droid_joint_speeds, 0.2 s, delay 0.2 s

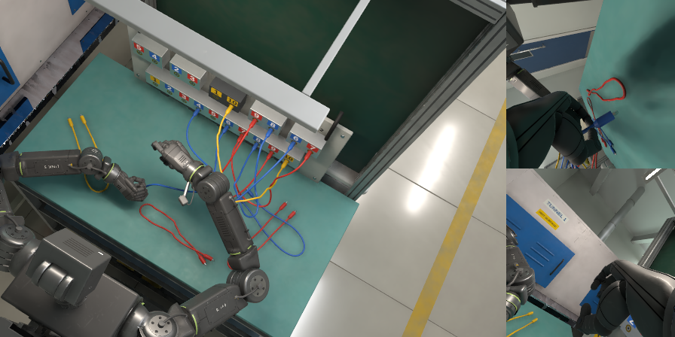R joints 60 30 -48 106 100 -40 -25, 494 64 296, 11 73 -68, 15 66 73, 14, tips 14 21 91, 14 58 92, 5 36 62, -8 34 55, -18 33 50. L joints 42 58 -61 117 -72 39 52, 446 76 83, 65 -57 -50, 69 72 9, 0, tips 15 -30 90, 16 -44 91, 6 -37 53, -9 -35 47, -18 -35 43. Torso joints 657. Base. Camera 16 -312 1710, 38 8 -92, 49 -86 13

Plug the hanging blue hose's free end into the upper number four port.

[0.02, 0.07, 0.06, 0.05, 0.06, -0.05, 0.02, 0.83, 0.000, 0.000, 0.000, 0.000, 0.000, 0.000, 0.000, 0.000, 0.000, 0.000, 0.000, 0.000, 0.000, 0.000, 0.000, 0.00, 0.00, 0.00, 0.00, 0.00, 0.00, 0.00, 1.00, 0.000, 0.000, 0.000, 0.000, 0.000, 0.000, 0.000, 0.000, 0.000, 0.000, 0.000, 0.000, 0.000, 0.000, 0.000, 0.000, 0.000, 0.000, 0.00]
